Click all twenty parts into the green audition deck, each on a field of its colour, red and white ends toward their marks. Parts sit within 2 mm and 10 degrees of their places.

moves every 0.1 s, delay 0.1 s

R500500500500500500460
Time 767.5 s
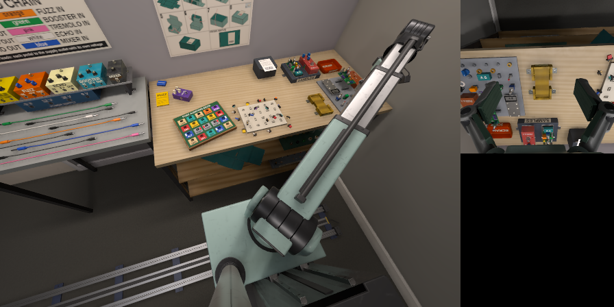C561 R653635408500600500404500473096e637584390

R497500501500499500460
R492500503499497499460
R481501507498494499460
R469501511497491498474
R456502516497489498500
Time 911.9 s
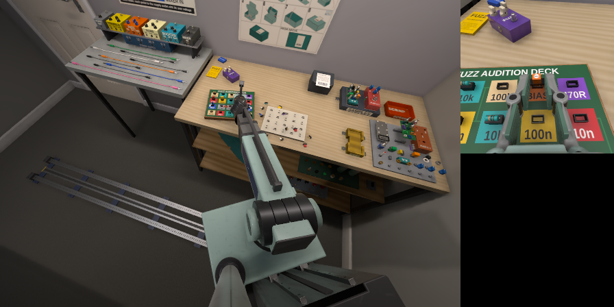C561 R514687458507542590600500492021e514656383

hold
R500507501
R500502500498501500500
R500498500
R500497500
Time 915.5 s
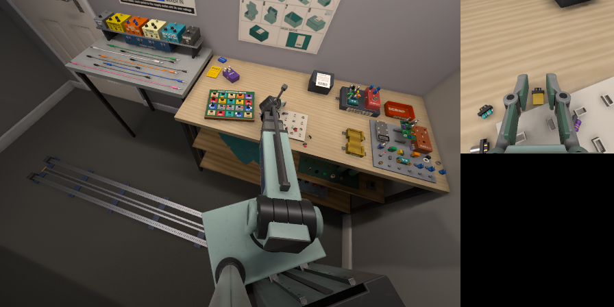C561 R576687443552554566578499438026e544650381

hold
R499505499500499501500
R498510498
R499514498
R499515499
R500512500
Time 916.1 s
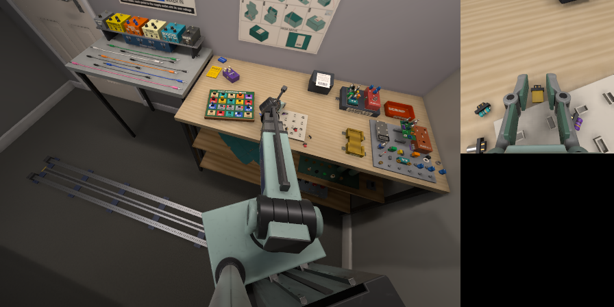C561 R575691442551555566579500439026e544653381

R500509501
R500505500
hold
hold
R500500500500500500474
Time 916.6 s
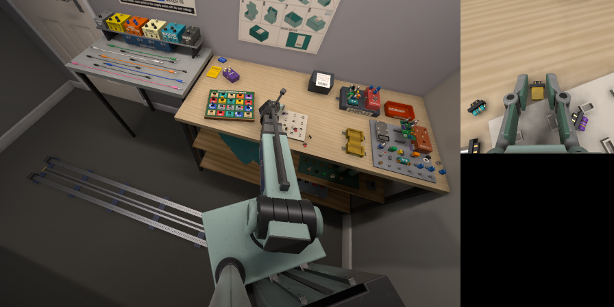C561 R575694442551555566579500439026e544655381

hold
hold
hold
hold
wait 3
R500495500
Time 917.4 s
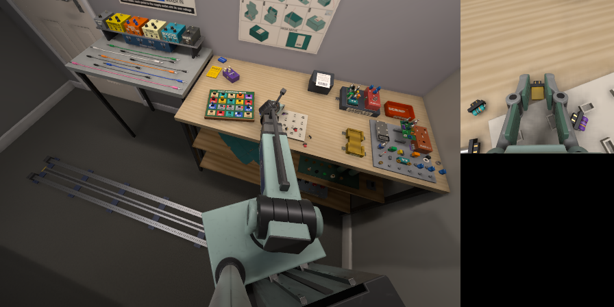C561 R575694442551555566579500439021e544655381

R500488500
R499477500501502503500
R497469500503506506500
R493468501505510510500
R489473501506514513500
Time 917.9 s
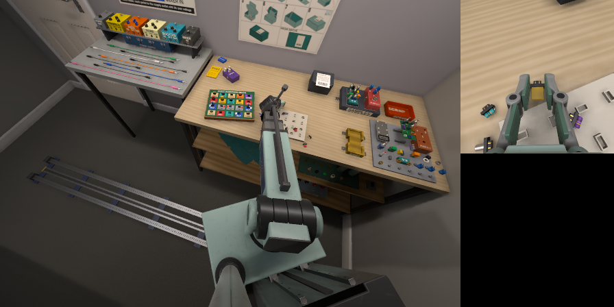C561 R574684443552556565575506434021e543647381

R485482501506516516500
R481489501506516517500
R479495501506516517500
R479498502506516517500
R479499502506517516500
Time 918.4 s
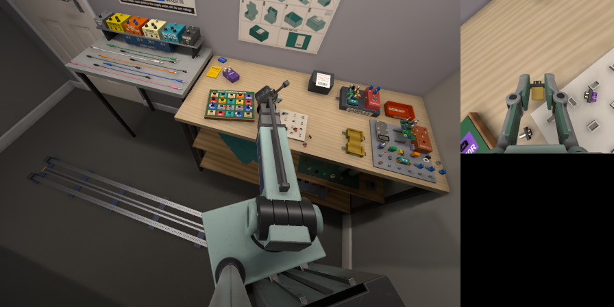C561 R567679443552563558554529421021e537640385

R479500502506517517500
R479499501506517517500
R478500501507516517500
R479500501506516517500
R479500501506517517500
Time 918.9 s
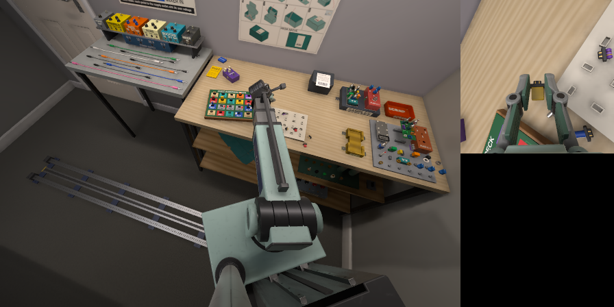C561 R558679443549570552524546415021e531636389

R479499502506517517500
R479499501506517517500
R479499501507516517500
R479500501507516517500
R479500501506516516500
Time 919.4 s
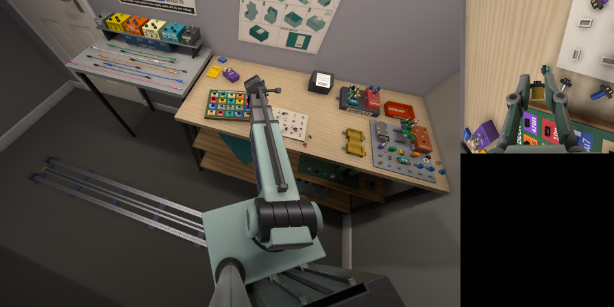C561 R549679444542577548490556418021e526633392

R479500501506517517500
R480499501506517517500
R480499501506517517500
R480499501506516517500
R479500501506516517500
